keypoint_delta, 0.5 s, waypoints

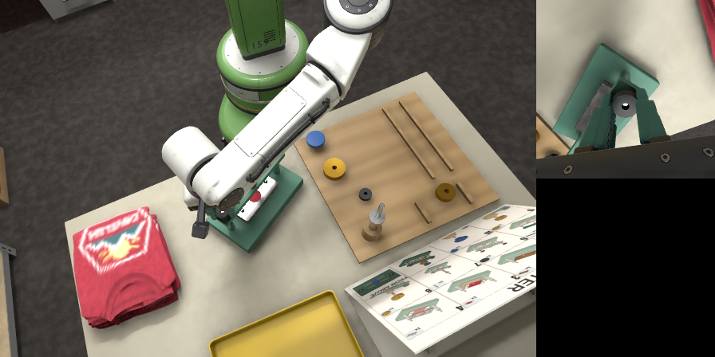R -170 726 298, 0 100 0, -99 0 -13, 27. Base. Camera 1660, -9 89 45, 99 10 0

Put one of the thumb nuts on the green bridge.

R500500500488501480512501519 B500500500
